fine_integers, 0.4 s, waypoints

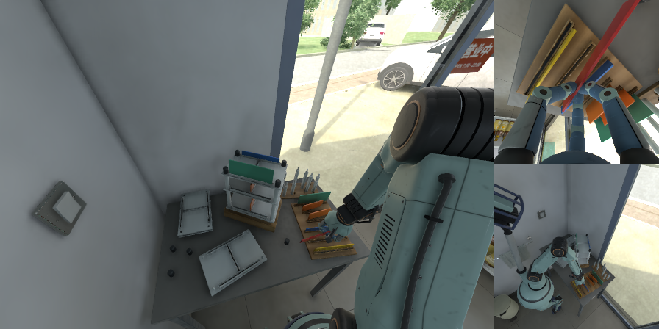R 273 -246 77, 17 -1 -99, 98 -5 17, 0, tips 0 -8 146, 5 5 146, -4 5 145. Base. Camera 52 184 747, 72 -24 -65, -31 -95 0
27325,-24585,7695,21845,20765,1722,0,0,-755,14571,478,523,14561,-428,542,14542,0,0,0

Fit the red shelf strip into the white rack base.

26895,-17004,8568,15188,26637,1969,6180,0,3225,10889,-3634,-2144,8825,3562,-2125,8825,-5,0,0
